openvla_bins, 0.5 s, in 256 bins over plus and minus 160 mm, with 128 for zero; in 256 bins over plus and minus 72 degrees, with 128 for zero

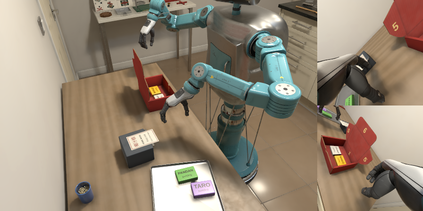R -58 -347 1359, 6 78 62, -71 47 -52, 27, tips 15 26 125, 21 68 126, 4 68 125. L 71 44 994, 5 79 61, 96 -21 19, 85, tips 15 3 125, 21 -97 126, 4 -97 125. Base. Camera 769, -6 -78 -62

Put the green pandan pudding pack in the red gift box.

128 128 128 128 128 128 71 128 128 128 128 128 128 128 128 128 141 203 54 129 130 130 226 128 128 128 128 128 128 128 128 128 128 128 128
